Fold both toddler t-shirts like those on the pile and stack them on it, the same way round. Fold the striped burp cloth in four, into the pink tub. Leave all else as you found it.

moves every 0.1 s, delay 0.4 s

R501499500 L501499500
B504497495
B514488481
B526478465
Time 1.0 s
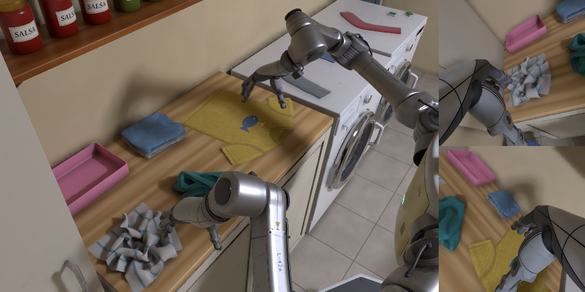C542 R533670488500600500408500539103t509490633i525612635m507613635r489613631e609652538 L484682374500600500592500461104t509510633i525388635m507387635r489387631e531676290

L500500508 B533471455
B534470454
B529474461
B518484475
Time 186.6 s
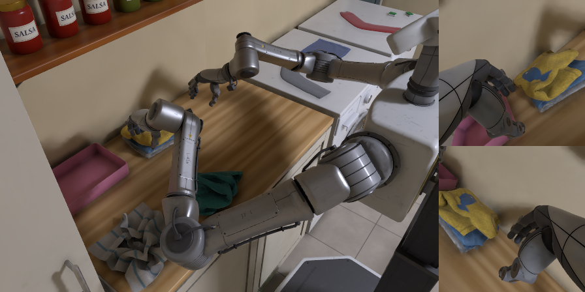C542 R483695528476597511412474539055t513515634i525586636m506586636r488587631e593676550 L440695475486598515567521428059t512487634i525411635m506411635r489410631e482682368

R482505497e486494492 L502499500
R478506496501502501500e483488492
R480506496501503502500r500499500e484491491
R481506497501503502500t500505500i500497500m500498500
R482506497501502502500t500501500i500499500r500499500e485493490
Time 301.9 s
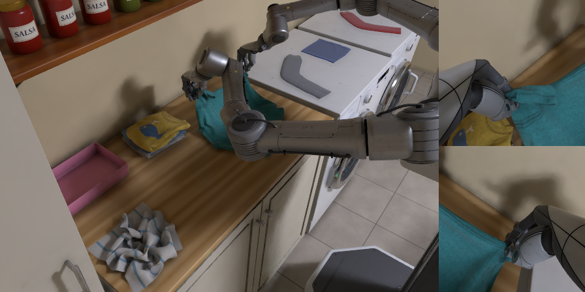C542 R524700586494600499422496562000t519551631i527561636m507558635r489554632e629619572 L477697536500600505568504427000t519448631i522436636m506442634r489445631e519654429

R499514500501500501500t503528484 L503511497501500501500t503473484
R500512500t503528484 L504510496t503473484
R501511499t503528484 L504508497501500501500t503473484
R501509499500500501500t503528484 L504507497t503473484
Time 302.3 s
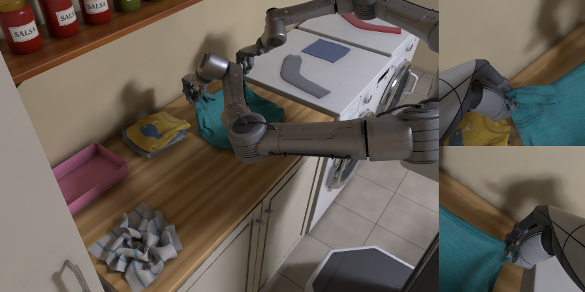C542 R523705587494600498422496562000t519551631i527561636m507558635r489554632e628622571 L478701536499600506568505427000t519448631i522436636m506442634r489445631e519656428

R502506498501500502500t503528484 L505507496501500501500t503473484
R504504497502500502500t503528484e497500498 L506505494502500502500t503473484e500505494
R506502495502500502500t503528484 L508504492503500502500t503473484
R507501493502500502500t503528484 L511503490503500502500t503473484
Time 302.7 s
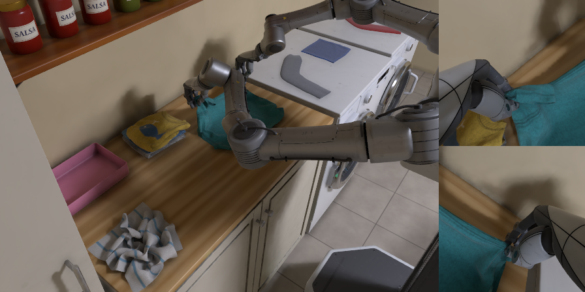C542 R523711588493600499422495562000t519551631i527561636m507558635r489554632e627626570 L478705536498600507568506427000t519448631i522436636m506442634r489445631e520660427

R509501492502500502500t503528484 L512503490503500502500t503473484
R511501492502500502500t503528484 L513503490502500502500t503473484
R511502492502500502500t503528484 L513503490502500503500t503473484
R510502492502501502500t503528484 L513504490503500503500t503473484
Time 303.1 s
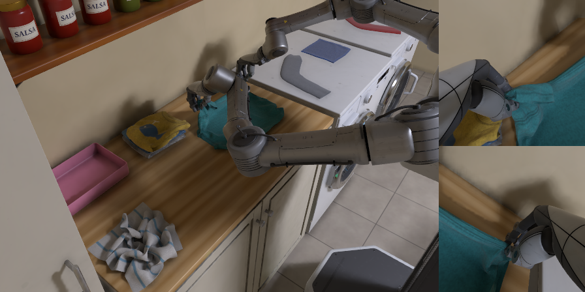C542 R524713587490600501422491562000t519551631i527561636m507558635r489554632e627625571 L481708533496599510568510427000t519448631i522436636m506442634r489445631e520662423

R509502492t503528484 L512505490503500502500t503472484
R508503493501500502500t503528484 L510505491502500502500t503472484
R507504495502500502500t503528484 L509506492502500502500t503472483
R507504495502500502500t503528484 L509507493502500502500t503473483
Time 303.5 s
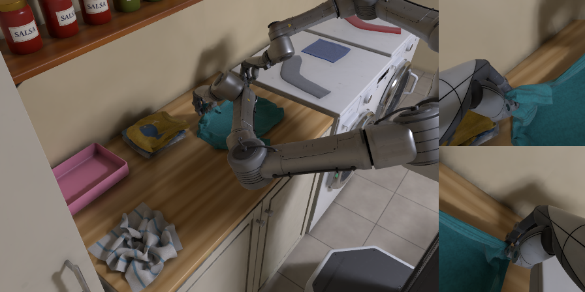C542 R528714584487599504422487562000t519551631i527561636m507558635r489554632e629623572 L486709529491599514567516428000t519448631i522436636m506442634r489445631e520667416

R506504494502500502500t503528484 L508508493502500502500t503472483
R506505495502500502500t503528484 L508508493502500502500t503472484
R506506495502500502500t503528484 L508509494503500502500t503472484e504509494
R506506495502500502500t503528484 L508509494503500502500t503472484
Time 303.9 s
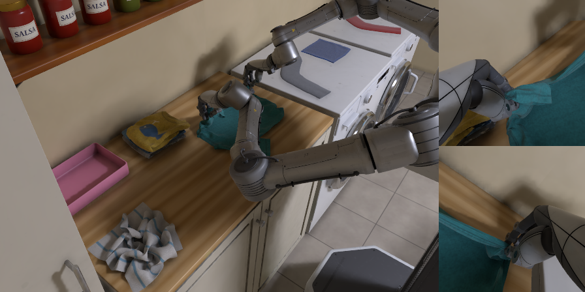C542 R530716582484598506423483562000t519551631i527561636m507558635r489554632e631622573 L490712526489598517567521428000t519448631i522436636m506442634r489445631e521672410

R505506496502500502500t503528484 L507510494502500502500t503472484
R505506496502500502500t503528484 L507511494502500502500t503472484
R504505497501500502500t503528484 L506509496502500502500t503472484
Rt503528484 Lt503472484
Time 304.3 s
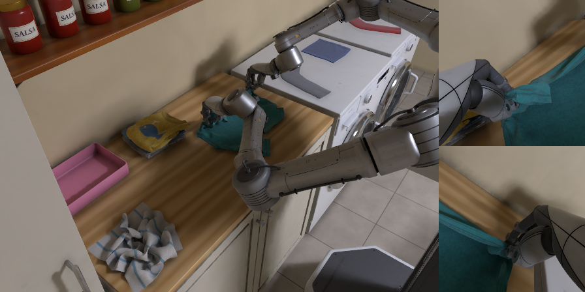C542 R532718580481598509424479561000t519551631i527561636m507558635r489554632e633624574 L493716524485597521566525429000t519448631i522436636m506442634r489445631e523676406

Rt503528484 Lt503472484
Rt503528484 Lt503472483
Rt503528484 L501499499t503472483
Rt503528484 Lt503472484
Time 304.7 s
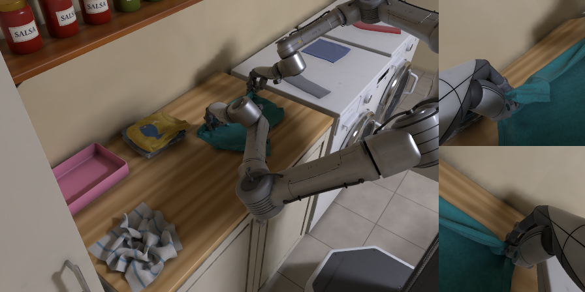C542 R534721579478597511424476561000t519551631i527561636m507558635r489554632e634627575 L495720522483596523565529430000t519448631i522436636m506442634r489445631e526681403

Rt503528484 Lt503472484
Rt503528484 Lt503472484
Rt503528484 Lt503472483
Rt503528484 Lt503472483
Rt503528484 Lt503472484
Rt503528484 Lt503472484
R502499499t503528484 L501499498t503472484
R504500497500501500500t503528484 L502499497t503472483
R506500496500503500500t503528484 L504500495t503472483
R507501495500503500500t503528484 L506501494t503472484
R507501494500503500500t503528484 L506502494t503472484
R507501495500503499500t503528484e496499499 L506501495t503472484
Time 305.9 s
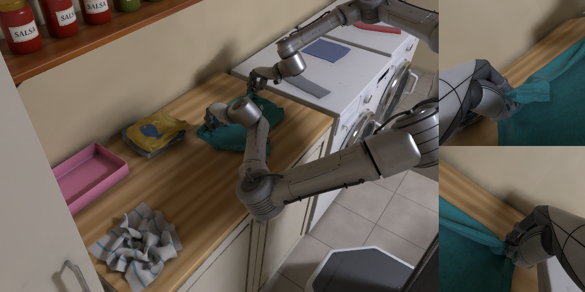C542 R534721579478597511424476561000t519551631i527561636m507558635r489554632e634627575 L495720522483596523565529430000t519448631i522436636m506442634r489445631e526681403

R507501495499503499500t503528484 L506501495t503472483
Rt503528484 L504500496t503472483
R502500498500501500500t503528484 Lt503472484
Rt503528484 Lt503472484
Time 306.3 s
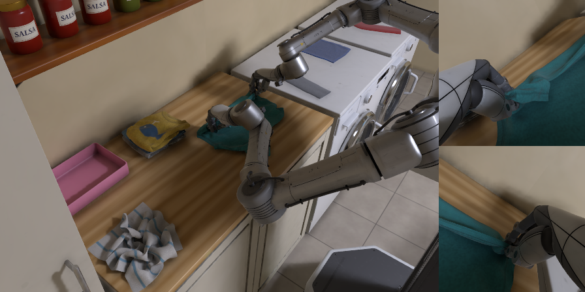C542 R536722577479597512427476564000t519551631i527561636m507558635r489554632e635628575 L497721520483596523565529430000t519448631i522436636m506442634r489445631e527682401

Rt503528484 Lt503472484
Rt503528484 Lt503472483
Rt503528485i494478490 Lt503473484
R502499499t502521490i495482492m499492496r500502500 Lt502480489i499521491m500507497r499499500
